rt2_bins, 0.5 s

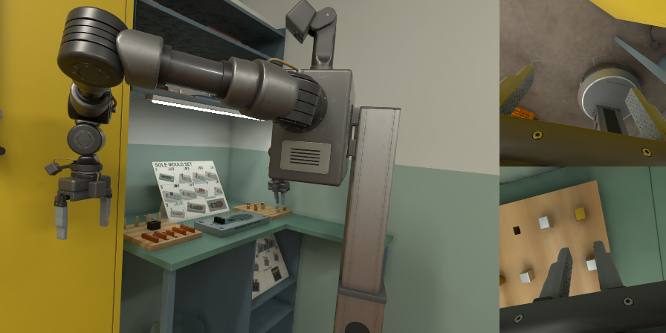R 309 -751 77, -9 -30 -95, -96 29 0, 27. L 519 362 170, 0 0 -100, 0 -100 0, 110. Base. Camera -79 934 409, 32 -94 -9, -94 -33 8

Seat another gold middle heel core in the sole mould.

0 117 100 124 123 130 128 192 128 128 128 128 128 128 0 128 128 128
